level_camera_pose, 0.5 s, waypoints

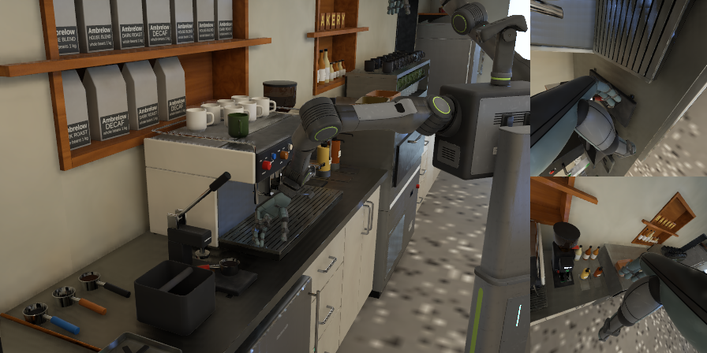R 583 10 2366, 0 100 0, -32 0 95, 114, tips 18 -13 147, 25 124 148, 5 125 149, -15 125 145, -33 123 122. L 24 755 1618, -7 71 -70, 75 -42 -51, 92, tips 18 -1 148, 28 -110 149, 7 -111 149, -12 -48 78, -26 -46 71. Camera 892, 0 31 95, 100 0 0
R646502841500600500468500595114t500500500i500500500m500500500r500500500l500500500 L506689654493571430575458449092t500500500i500500500m500500500r500500500l500500500

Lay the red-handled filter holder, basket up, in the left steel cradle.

L480699644486593465585493448093i500499500m500499500r500501500l500499500
